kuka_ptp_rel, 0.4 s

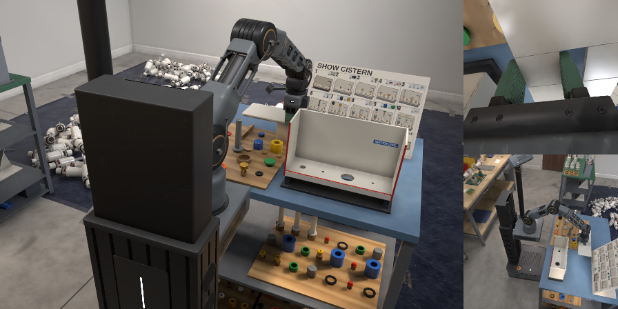R joints 13 42 80 0 59 -101, 584 -125 122, -1 0 -100, 100 -5 -1, 46. Torso joints 483. Base. Camera -730 -365 701, 83 29 -48, 35 -94 3

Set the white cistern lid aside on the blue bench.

PTP_REL {A1 9.04, A2 4.87, A3 -8.14, A4 -0.03, A5 3.23, A6 -9.03}
GRIP(35.0)
